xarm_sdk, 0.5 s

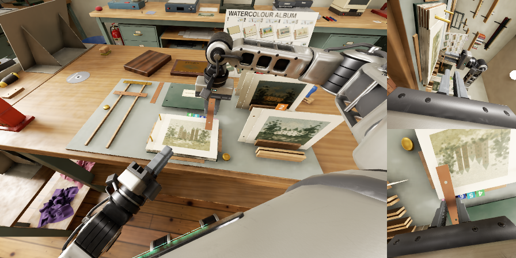R 431 -210 79, 0 0 -100, 49 87 0, 23. L 307 -22 96, 60 -80 3, 3 6 100, 10. Base. Head -20 52. Camera 111 -26 434, 58 -21 -79, -34 -94 0
right.set_servo_cartesian([431.0, -209.9, 79.0, 179.8, 0.2, 150.4])
right.set_gripper_position(175)
left.set_servo_cartesian([307.0, -21.6, 95.6, 88.2, 3.6, 36.8])
left.set_gripper_position(78)
base.move(0.0, 0.0, 0.0)
head.move(-20.0, 51.9)

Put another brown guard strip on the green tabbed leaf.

right.set_servo_cartesian([446.5, -91.4, 93.3, 179.8, 0.2, 150.9])
right.set_gripper_position(2)
left.set_servo_cartesian([306.8, -21.6, 95.6, 88.1, 3.5, 36.8])
base.move(0.0, -0.1, 0.0)
